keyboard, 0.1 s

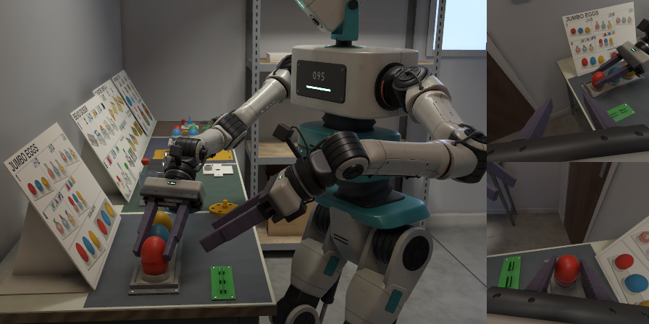R -177 457 1076, -21 63 -75, -96 0 27, 54. L -45 358 920, -80 58 16, 19 0 98, 72. Base. Camera 1325, 0 24 97, 100 -1 0

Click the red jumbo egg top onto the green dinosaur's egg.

R> f4 x6
